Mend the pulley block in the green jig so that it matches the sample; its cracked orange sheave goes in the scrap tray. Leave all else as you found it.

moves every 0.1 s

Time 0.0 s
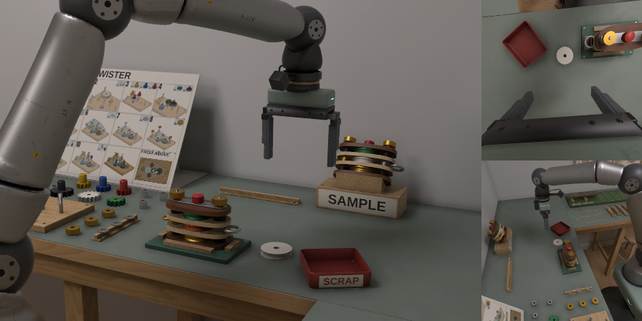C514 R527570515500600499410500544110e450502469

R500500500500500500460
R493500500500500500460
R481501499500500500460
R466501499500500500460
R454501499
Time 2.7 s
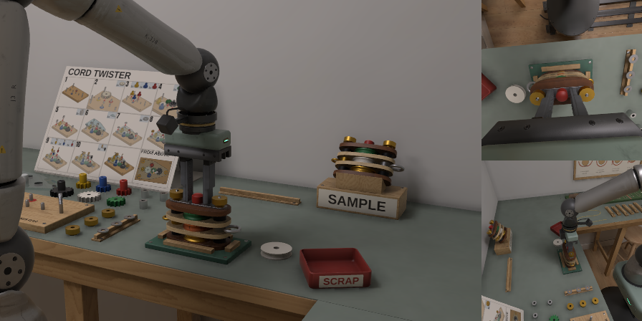C514 R482588511500600499410500544030e424492453

hold
R500501501500500500470
hold
hold
hold
R500501500
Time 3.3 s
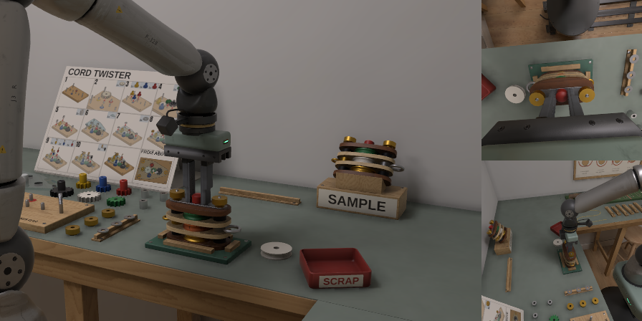C514 R482588511500600499410500544021e424492453

R500501500498500501500
R500501500494500503500
R500501500492500504500
R500501500493500504500
R500502500496500502500
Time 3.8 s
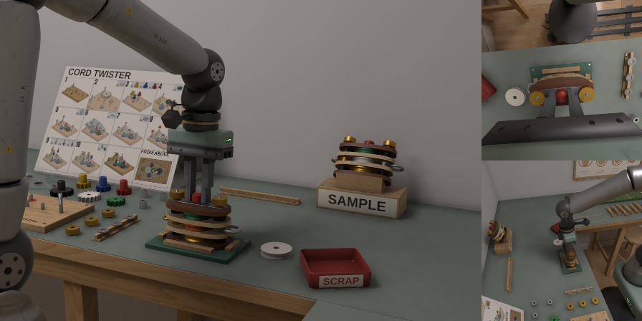C514 R482588511495599490410500544021e427493457

R500501500
R500500500502500499500
R500499500506500497500
R500498500507501496500
R501497500507500497500
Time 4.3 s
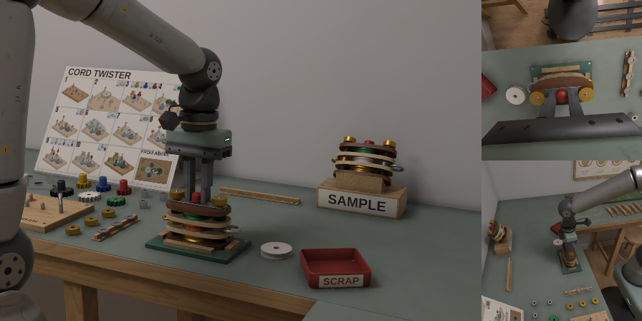C514 R482587511498600495410500544021e424492454

R501497500
hold
hold
R499488502500503500500
R497478508500508500500
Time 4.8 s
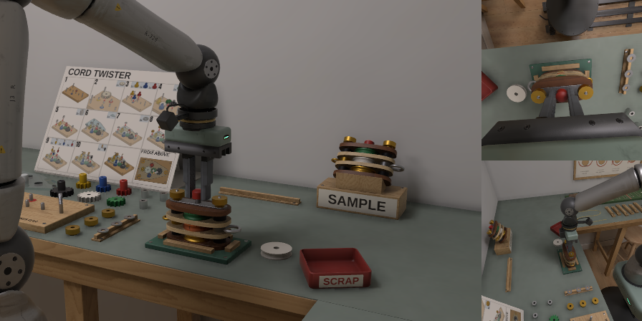C514 R482585511500600500411500545021e423492452

R489482526500518500500
R481494544500529500500
R476500554500535500500
R476505554500537500500
R480523545500541500500
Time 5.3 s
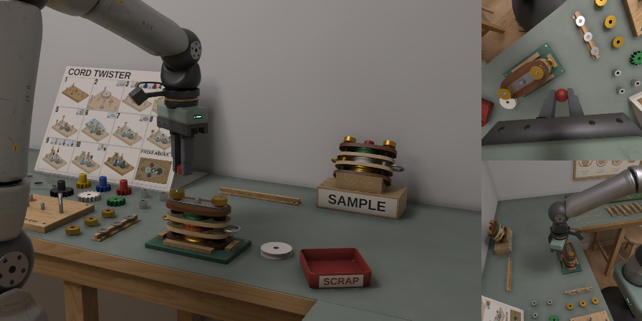C514 R472581534500600499446501584021e427494462

R486541533501544500500
R493551517501540500500
R498553504501534500500
R501544499501524500500
R500530499500514500500
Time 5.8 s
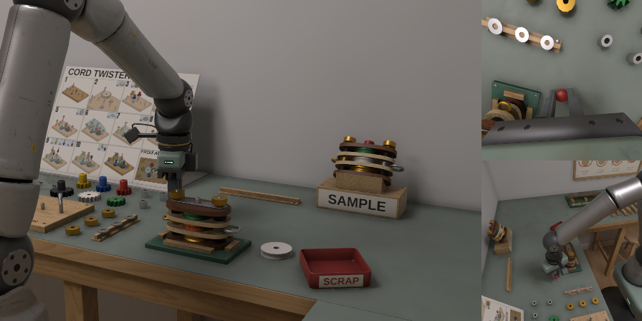C514 R468606543500600500511500599021e432499476

R500515499500506500500
hold
hold
hold
R500500500500500500515
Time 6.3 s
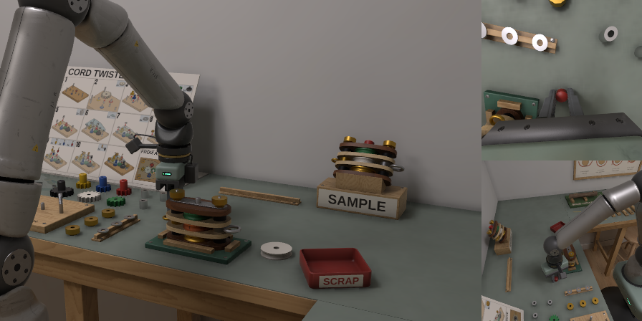C514 R468609543500600500516500599021e433499477

hold
hold
hold
R500498500
R500488500500502500500
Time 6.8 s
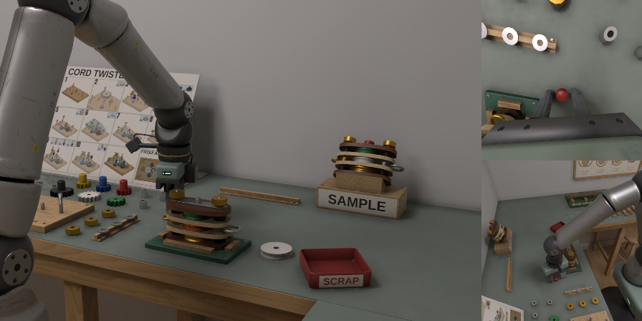C514 R468609543500600500516500599036e433499477

R500476500500505500500
R500464500500516500500
R500456499500527500500
R501451496500535500500
R502451490500541500500
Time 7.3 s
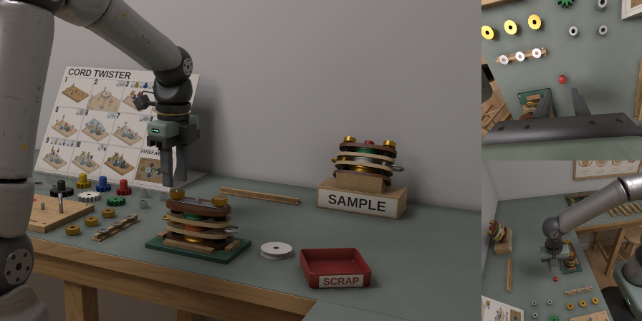C514 R468586542500600500559499581036e427496469

R504463474500543500500
R506478459499543501500
R507490454499538501500
R506498457500532500500
R504500468500522500500
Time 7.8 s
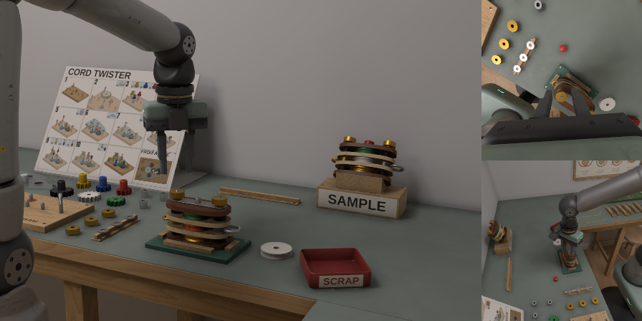C514 R471577520500600501597500523036e420492452

R503500480499514500500
R502501490499507500500
R501500495500503500500
hold
hold
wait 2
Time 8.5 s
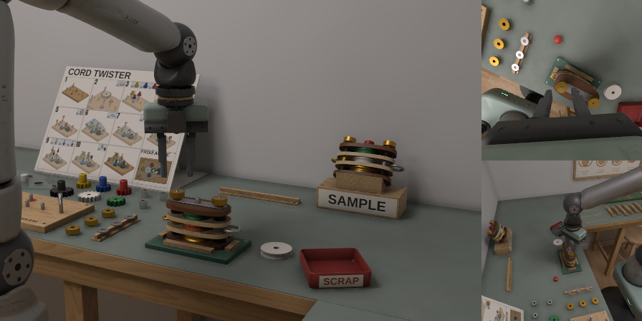C514 R472577516500600500599500513036e419492448

hold
R500512500
R500524499
R500523500
R500516500
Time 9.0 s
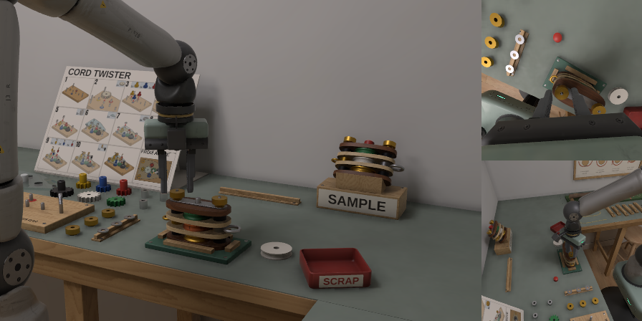C514 R472585516500600500599500513036e420492450

R500509500
hold
hold
hold
R500499500500500500464
hold
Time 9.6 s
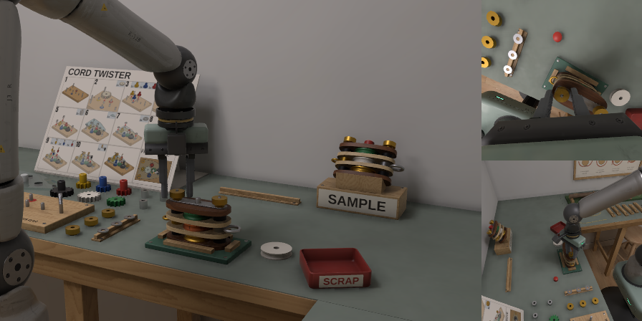C514 R472587516500600500599500513027e420492451

hold
hold
R500500500500487500500
R500500500500463500500
R500500500500447500500
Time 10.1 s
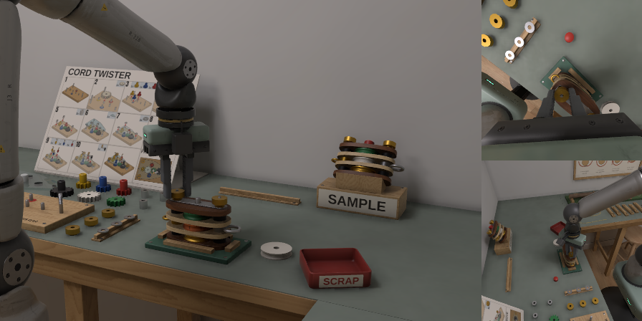C514 R472587516500600500588500548026e420492451

R500500500500443500500
R500500500500442500500
R500500500500441500500
R500500500501441500500
R499500500501441500500
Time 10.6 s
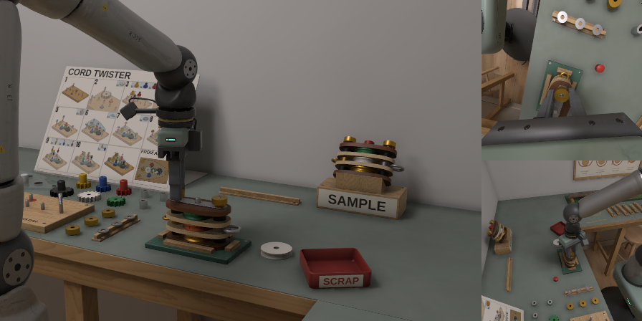C514 R472587516500600500495500600026e420492451

R500500500500442500500
R500500500500442500500
R500500500501442500500
R500500500501442500500
R500500500500442500500
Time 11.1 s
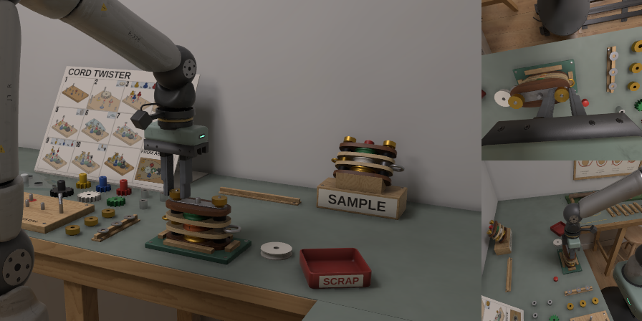C514 R472587516500600500408500540026e420492451

R500500500500441500500
R500500500500441500500
R500500500500442500500
R500500500500442500500
R500500500500442500500
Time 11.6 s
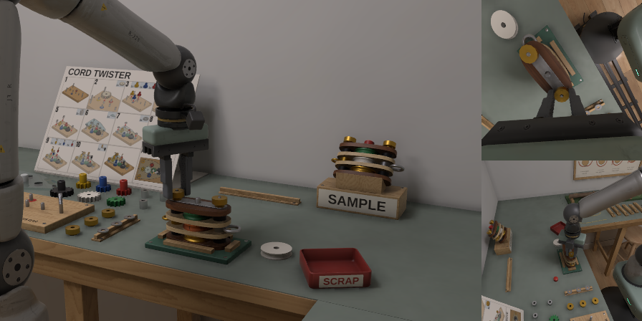C514 R472587516500600500424500435026e420492451

R500500500500442500500
R500500500500442500500
R501500500500442500500
R501500500500441500500
R500500500501455500500
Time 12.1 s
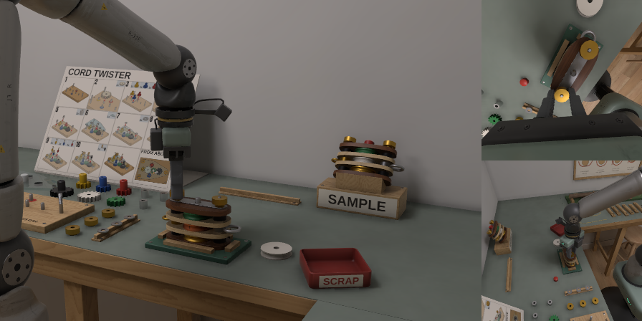C514 R472587516500600500514500401026e420492451

R500500500501479500500
hold
R501500501500499500500
hold
hold
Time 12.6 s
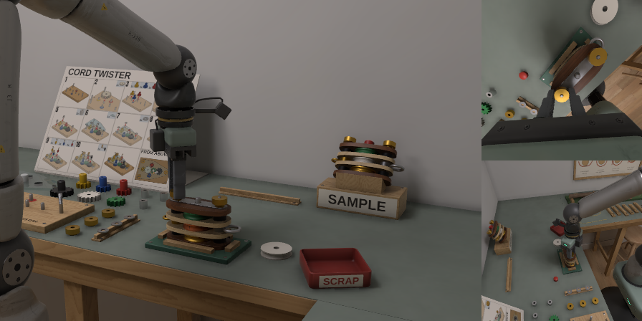C514 R472587516500600500533500405026e420492451

hold
R500500500500500500510
R500500500500500500509
hold
hold
R500500500500513500500
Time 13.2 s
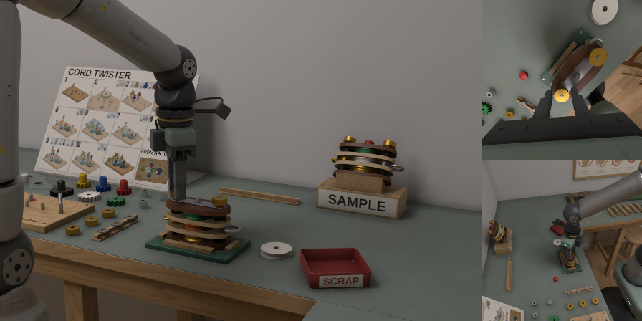C514 R472587516500600500533500405035e420492451

R500500500500536500500
R500500500500551500500
R500500500500555500500
R500500499500556500500
R500500499500556500500
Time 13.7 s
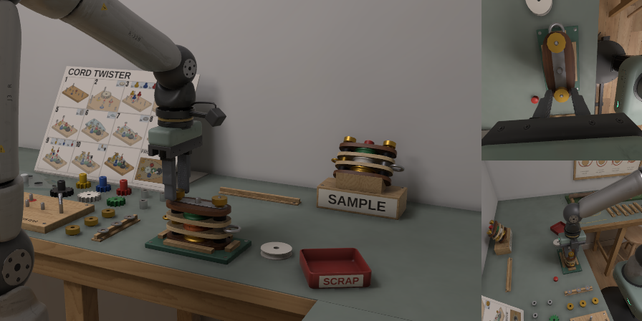C514 R472587516500600500447500415035e420492451

R500500500500556500500
R500500501500556500500
R500500500500556500500
R500500500500556500500
R500500500500556500500
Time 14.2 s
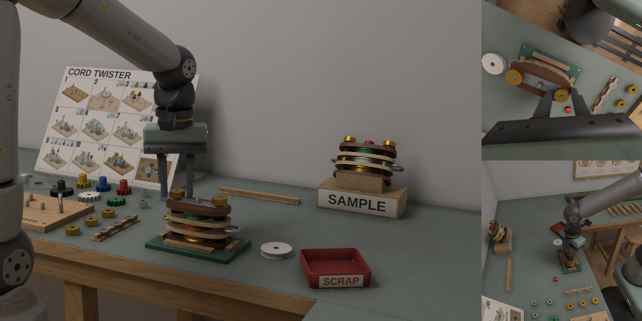C514 R472587516500600500400500506035e420492451

R500500500500556501500
R500500500500556501500
R500500500500556500500
R500500500500556500500
R500500500500556500500
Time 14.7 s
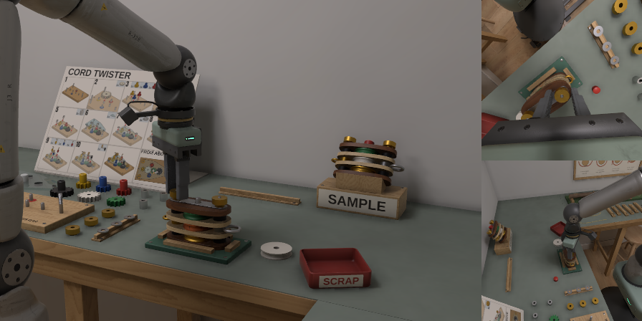C514 R472587516500600500458500591035e420492451

R500500500500556500500
R500500500500556500500
R500500500500555500500
R500500500500556500500
R500500500500556500500
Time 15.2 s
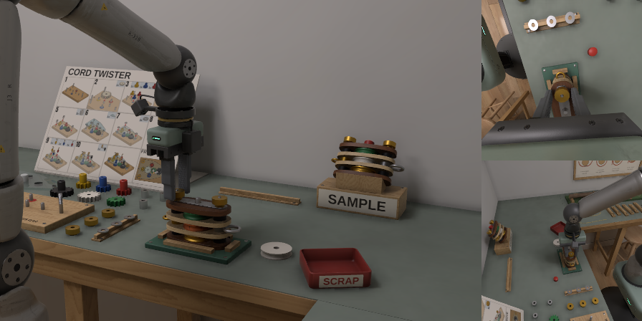C514 R472587516500600500559500580035e420492451

R500500500500556500500
R500500500500543500500
R500500500500520500500
hold
hold
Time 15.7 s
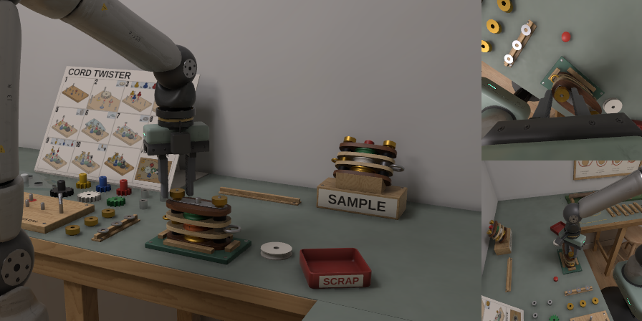C514 R472587516500600500595500532035e420492451

R500500500501500500465
hold
hold
hold
R500500500500495500500
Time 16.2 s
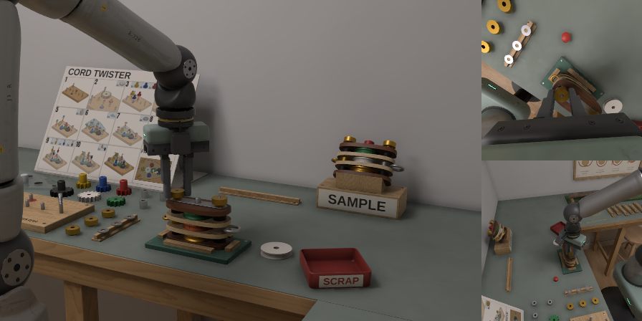C514 R472587516500600500595500532026e420492451

R500500500500475500500
R500500500500453500500
R500500500500444500500
R500500500500442500500
R499500500500442500500
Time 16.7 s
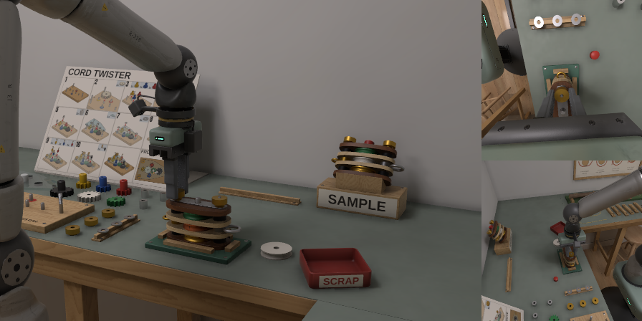C514 R472587516500600500531500595026e420492451

R499500500500442500500
R499500500500441500500
R500500500500441500500
R500500500500442500500
R500499500501442500500
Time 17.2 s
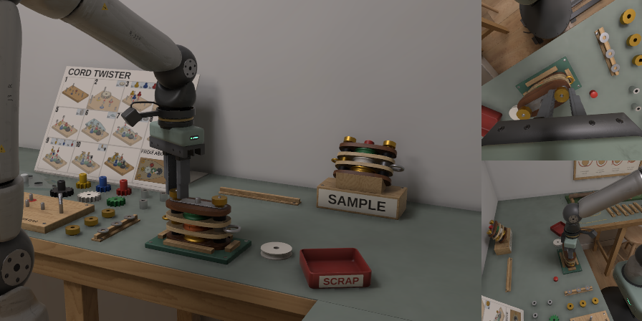C514 R472587516500600499428500570026e420492451

R500499499501442500500
R500500500500441500500
R500500500500442500500
R500499500500442500500
R500500500501441500500
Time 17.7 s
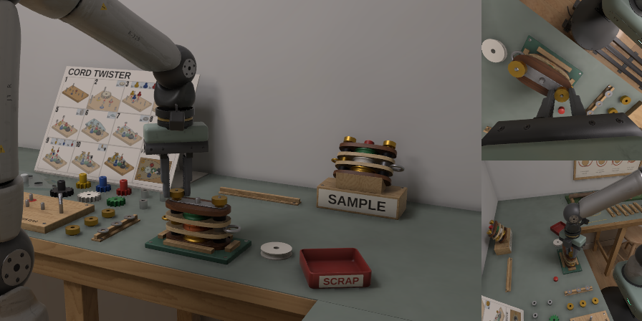C514 R472587516500600500406500466026e420492451

R501499500500441500500
R501499500500442499500
R501499500500442499500
R500499500500442500500
R500499500500442500500
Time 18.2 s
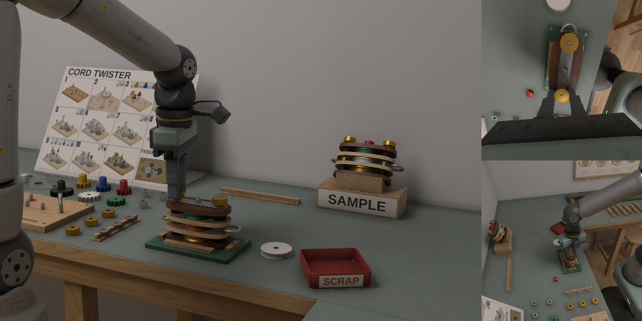C514 R472586516500600500489500401026e420492451

R500499500501441500500
R500499500501445500500
R500500500500467500500
R500500501500489500500
R500499500501498500500
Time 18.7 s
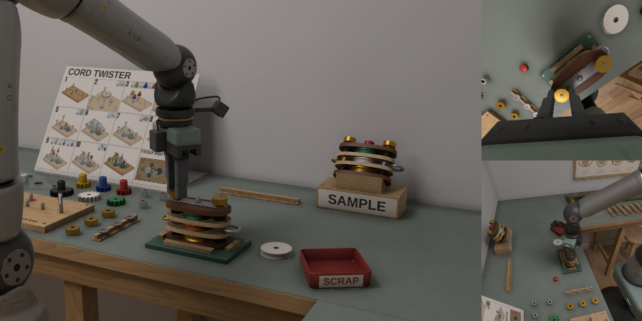C514 R472586516500600500550500413026e420492451

hold
hold
R500500500500500500510
R500500500500500500509
hold
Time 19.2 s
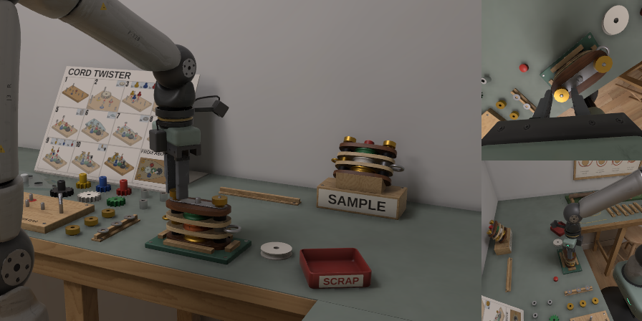C514 R472586516500600500551500414035e420492451

hold
R500500500500504500500
R500500500500524500500
R500500500500544500500
R500500500500553500500
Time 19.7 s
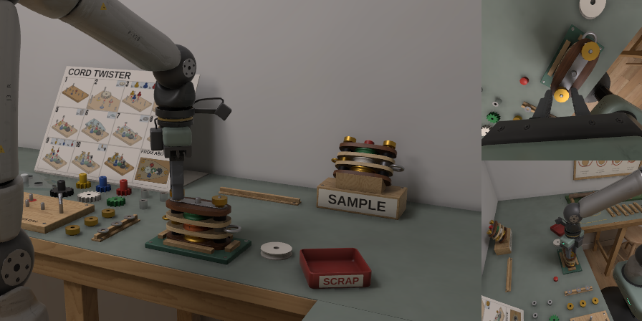C514 R472586516500600500507500400035e420492451

R500500500500555500500
R500500500500555500500
R500500500500555500500
R500500500500555500500
R500500500500556501500
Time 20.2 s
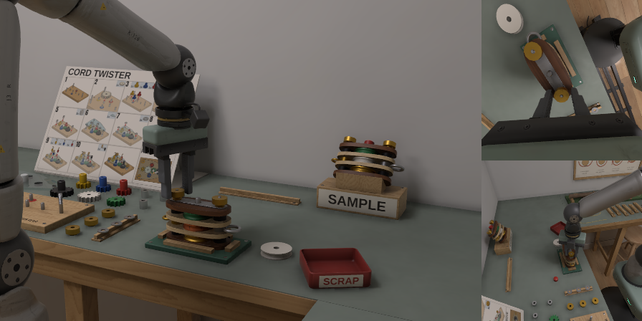C514 R472586516500600500417500445035e420492451

R500500500500556501500
R500500500500555500500
R500500500500555500500
R500500500500555500500
R500500500500555500500
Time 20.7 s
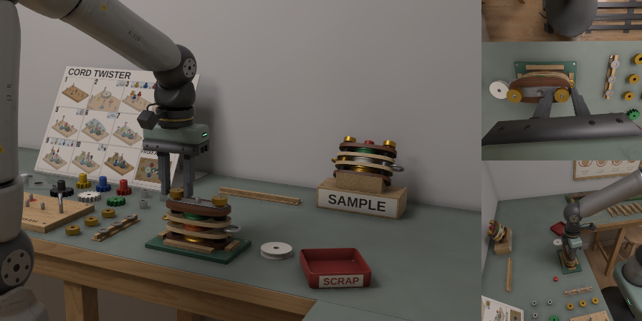C514 R472586516500600500411500546035e420492451

R500500500500555500500
R500500500500555500500
R500500500500555501500
R500500500500555501500
R500500500500555500500
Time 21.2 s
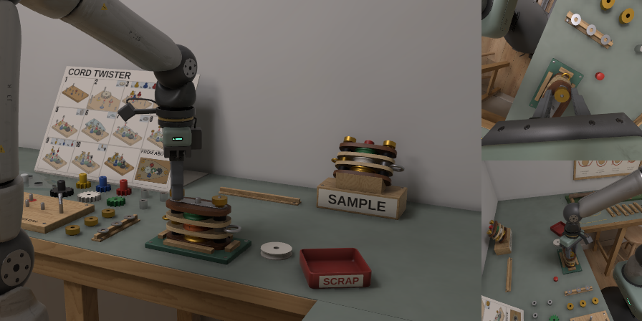C514 R472586516500600500496500600035e420492451

R500500500500555500500
R500500500500555500500
R500500500500555500500
R500500500500555500500
R500500500500556500500
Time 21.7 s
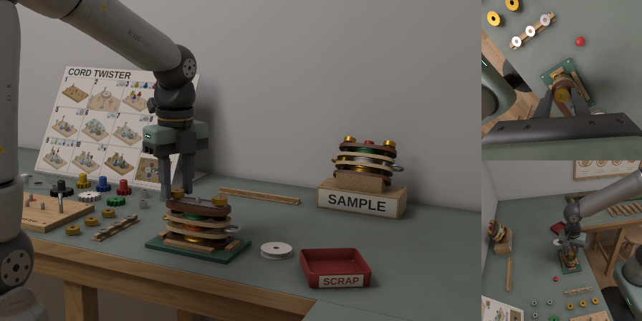C514 R472586516500600500585500553035e420492451

R500500500500555500500
R500500500500555500500
R500500500500551500500
R500500500500532500500
hold
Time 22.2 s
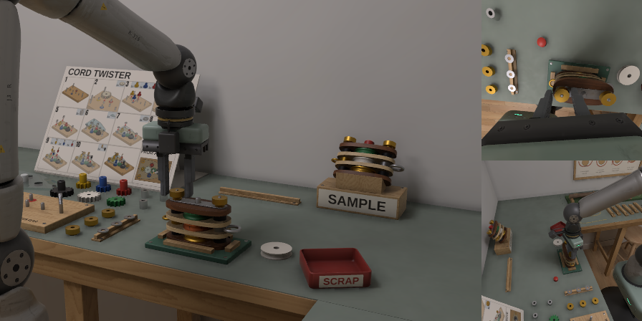C514 R472586516500600500597500474035e420492451

hold
hold
R500500500500500500465
hold
hold
hold
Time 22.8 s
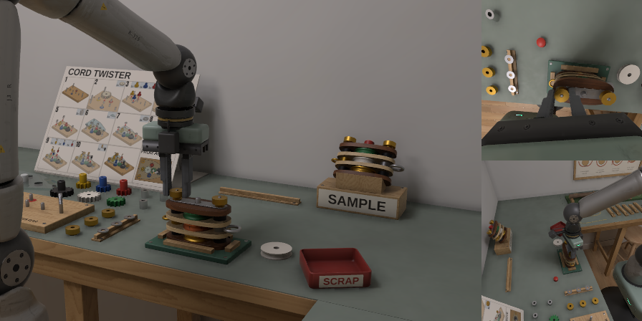C514 R472586516500600500597500474026e420492451

R500500500500486500500
R500500500500463500500
R500500500500447500500
R500499500500442500500
R500499500500442500500
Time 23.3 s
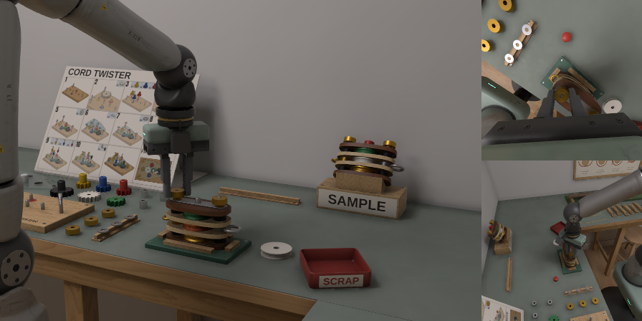C514 R472586516500600500590500543026e420492451

R500499500500442500500
R500499500500442500500
R500499500500442500500
R500499500500441500500
R500499500500441500500
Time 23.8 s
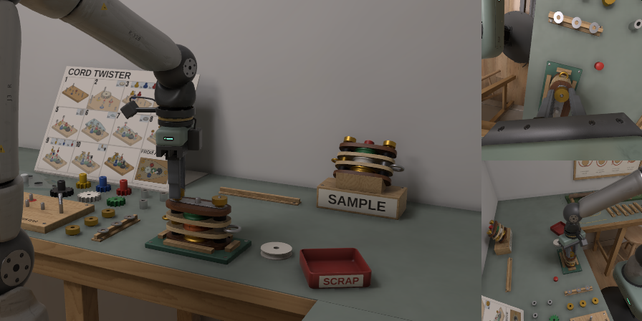C514 R472586516500600500512500599026e420492451

R500499500500442500500
R500499500500442500500
R500499500500442500500
R500499500500442500500
R500499500500441500500
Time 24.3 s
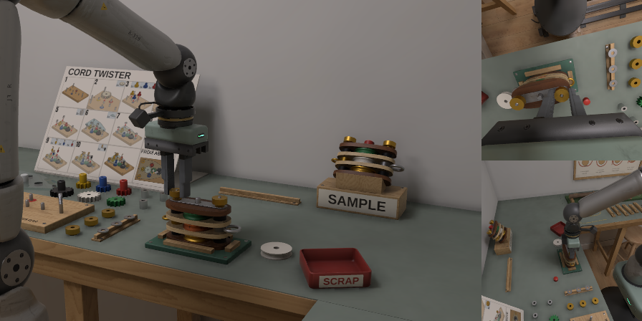C514 R472586516500600500411500545026e420492451

R500499500500441500500
R500499500500442500500
R500499500500442500500
R500499500500442500500
R500499500500442500500
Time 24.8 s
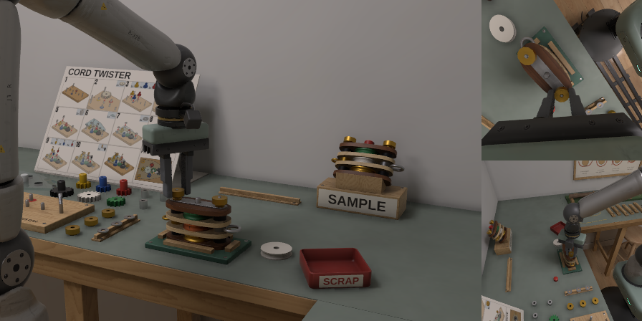C514 R472586516500600500420500440026e420492451

R500499500500441500500
R500499500500441500500
R500499500500455500500
R500499500500479500500
hold
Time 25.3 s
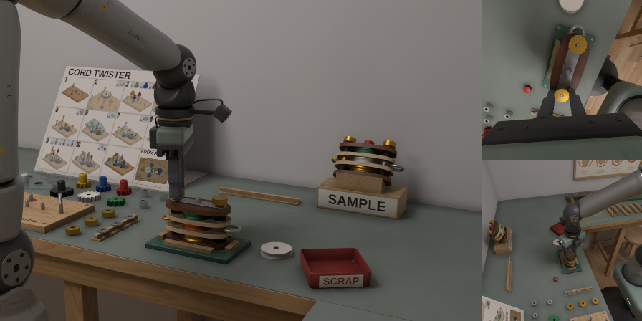C514 R472586516500600500494500400026e420492451

hold
hold
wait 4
R500498500500500500510
R500498500500500500509
hold
